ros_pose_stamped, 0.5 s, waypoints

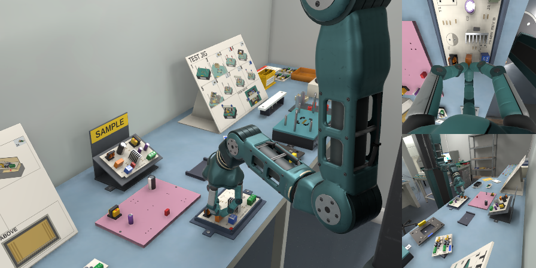R 358 -49 45, 6 5 -100, -95 31 -4, 0, tips 0 -11 151, 9 5 151, -2 1 147. Base. Camera -229 600 692, 64 -63 -44, -71 -71 0
pose: {position: {x: 0.3578, y: -0.0487, z: 0.0451}, orientation: {x: -0.589, y: 0.807, z: 0.005, w: 0.039}}
gripper: {position: 0.0000}
thumb: {thumb_x: 0.0000, thumb_y: -0.0105, thumb_z: 0.1507}
index: {index_x: 0.0088, index_y: 0.0051, index_z: 0.1508}
middle: {middle_x: -0.0020, middle_y: 0.0012, middle_z: 0.1465}
base: {forward: 0.0000, left: 0.0000, turn_left: 0.000}

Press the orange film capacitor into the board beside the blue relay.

pose: {position: {x: 0.3560, y: -0.0475, z: 0.0375}, orientation: {x: -0.589, y: 0.808, z: 0.006, w: 0.037}}
thumb: {thumb_x: 0.0000, thumb_y: -0.0005, thumb_z: 0.1453}
index: {index_x: -0.0046, index_y: -0.0029, index_z: 0.1417}
middle: {middle_x: 0.0035, middle_y: -0.0023, middle_z: 0.1425}
base: {forward: 0.0001, left: 0.0000, turn_left: 0.000}
